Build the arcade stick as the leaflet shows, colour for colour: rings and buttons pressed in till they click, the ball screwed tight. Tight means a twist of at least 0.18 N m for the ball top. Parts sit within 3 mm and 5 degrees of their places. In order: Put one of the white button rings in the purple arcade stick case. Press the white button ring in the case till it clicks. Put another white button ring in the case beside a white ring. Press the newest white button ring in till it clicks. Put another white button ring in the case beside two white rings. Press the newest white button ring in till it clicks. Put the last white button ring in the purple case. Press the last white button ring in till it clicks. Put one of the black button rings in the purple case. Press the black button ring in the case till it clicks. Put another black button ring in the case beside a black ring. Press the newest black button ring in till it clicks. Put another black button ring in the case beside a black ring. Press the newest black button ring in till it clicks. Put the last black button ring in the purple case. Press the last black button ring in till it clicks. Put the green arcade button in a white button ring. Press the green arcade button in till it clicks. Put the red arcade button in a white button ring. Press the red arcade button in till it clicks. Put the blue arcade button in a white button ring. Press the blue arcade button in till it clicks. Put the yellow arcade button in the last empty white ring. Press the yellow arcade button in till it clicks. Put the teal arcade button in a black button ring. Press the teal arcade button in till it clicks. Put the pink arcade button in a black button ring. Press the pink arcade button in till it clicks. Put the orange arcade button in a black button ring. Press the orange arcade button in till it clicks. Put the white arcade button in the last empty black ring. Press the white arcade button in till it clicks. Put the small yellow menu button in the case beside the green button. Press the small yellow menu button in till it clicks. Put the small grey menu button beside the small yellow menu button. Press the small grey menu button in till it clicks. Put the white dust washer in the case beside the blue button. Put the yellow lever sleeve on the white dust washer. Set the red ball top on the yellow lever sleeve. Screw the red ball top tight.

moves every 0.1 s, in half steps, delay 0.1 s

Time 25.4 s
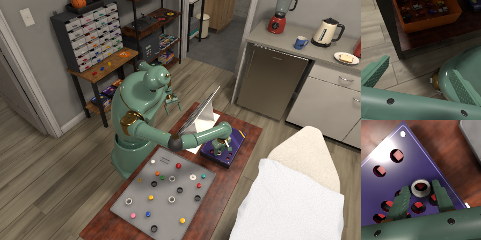C545 R571789470500600500417500445038e504734443 L500845617532577444413500451110e431753657

R498480502
R500484502
R500492500
hold
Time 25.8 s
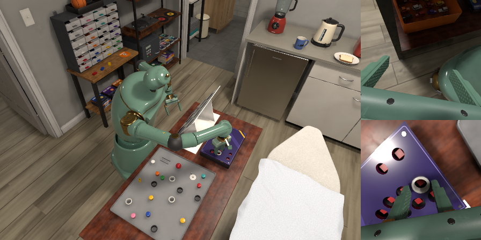C545 R571786470500600500417500445038e504732443 L500845617532577444413500451110e431753657

hold
R498498500500500500478
hold
hold
hold
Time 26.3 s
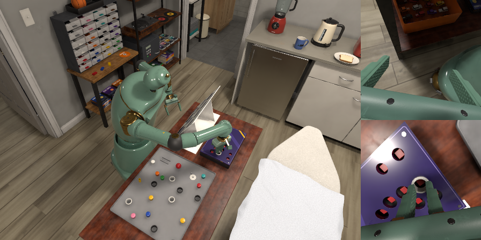C545 R571786470500600500417500445016e504732443 L500845617532577444413500451110e431753657

hold
R500506500
R500512500
R498516502
R498514502
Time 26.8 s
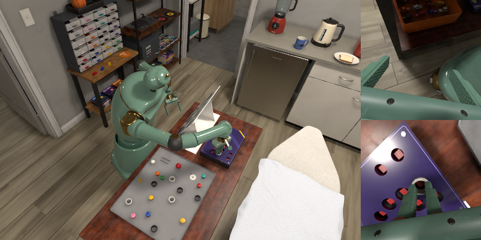C545 R571787470500600500417500445016e504733443 L500845617532577444413500451110e431753657

hold
hold
R496498497
R489486490e494498489
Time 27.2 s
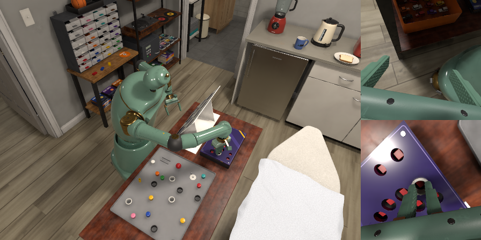C545 R571788470500600500417500445016e504733442 L500845617532577444413500451110e431753657

R472478469500504500500
R451476450500506500500
R433480437500508500500
R422484433500510500505
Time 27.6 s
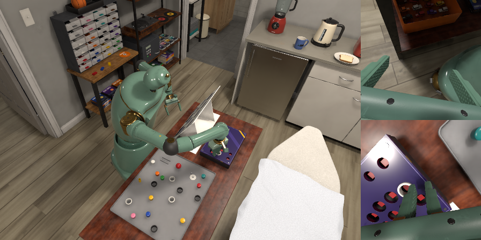C545 R563784463500600500415500447016e498732435 L500845617532577444413500451110e431753657

R416488432500514502500
R412490431500514502511
R411494433500514502500
R409494435502514502511
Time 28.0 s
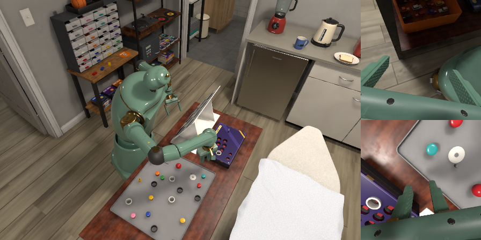C545 R545782448501600500411500455030e482731420 L500845617532577444413500451110e431753657

R408496439502516502500
R406498439500516502505
R406498439500516502500
R406500441500516502500
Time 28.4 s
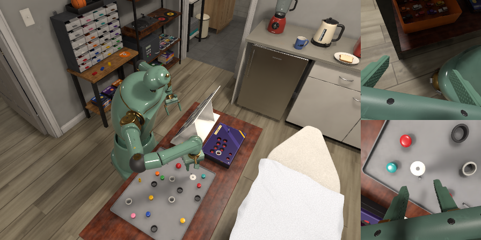C545 R526781434501600500406501466046e461732409 L500845617532577444413500451110e431753657

R406502443500518502500
R406502443500518502500
R404502444500516502500
R404504444500516502500
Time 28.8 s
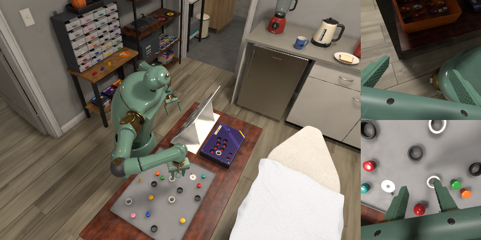C545 R506782422501600500402501478046e438736405 L500845617532577444413500451110e431753657

R403506446500516502500
R403508448500516502500
R401508448500516502500
R401510448500516502500
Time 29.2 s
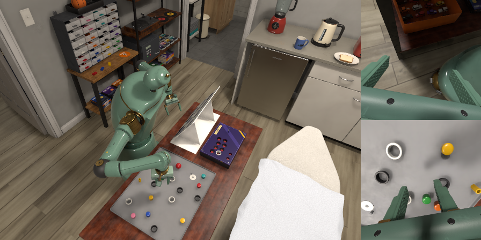C545 R485783411501600500401501489046e416742407 L500845617532577444413500451110e431753657

R401510450500516502500
R400512454500514502500
R398516455500512502500
R399518458500512502500e423494553
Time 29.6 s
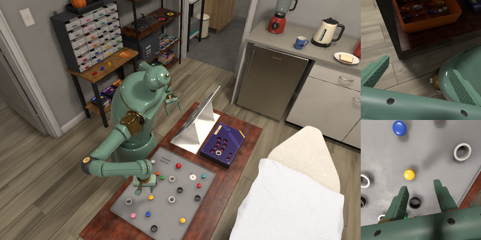C545 R464786400501600501400501500046e397749416 L500845617532577444413500451110e431753657

R409516463498510502500e433484550
R422514471498508502500e446482544
R442512481500506502500
R461510488
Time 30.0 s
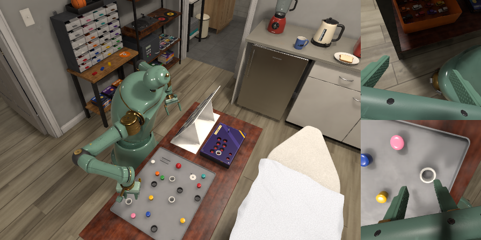C545 R446789393501600500400501507046e383747426 L500845617532577444413500451110e431753657

R481506495
hold
hold
R500498500500502500500
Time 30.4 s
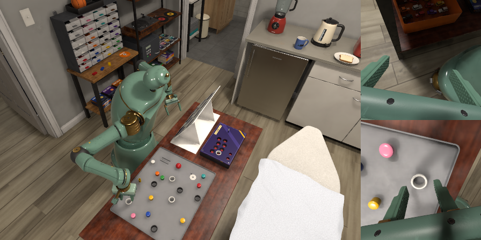C545 R442791392500600500400500508046e381747429 L500845617532577444413500451110e431753657

hold
R500502500
R502514500
R504526501
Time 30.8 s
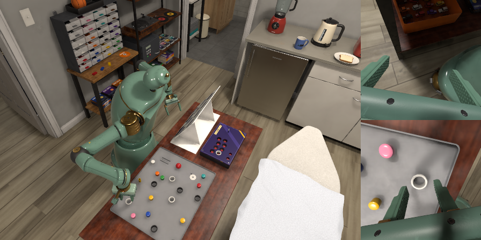C545 R442791392500600500400500509046e381747429 L500845617532577444413500451110e431753657

R504528501
R502526502
R500520502
R500514500
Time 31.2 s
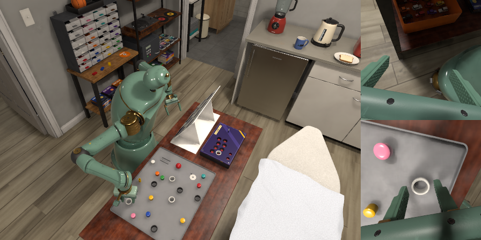C545 R443797392500600500400500509046e381748429 L500845617532577444413500451110e431753657

R500506500e500512502
Re502510500
hold
hold
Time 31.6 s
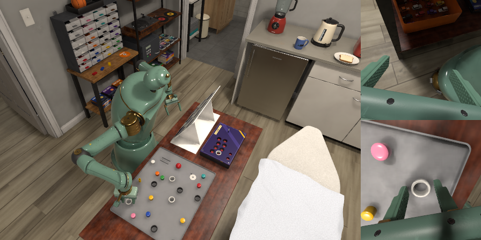C545 R443799392500600500400500509046e381750429 L500845617531577444413500451110e431753657

R500500500500500500460
R500500500500500500460
R500500500500500500467
hold
R498498500
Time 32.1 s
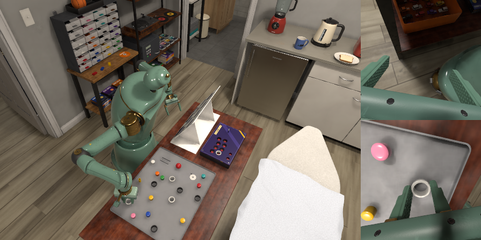C545 R443799392500600500400500509033e381750429 L500845617532577444413500451110e431753657

R498492502
R500482502
R500468500
R500460500
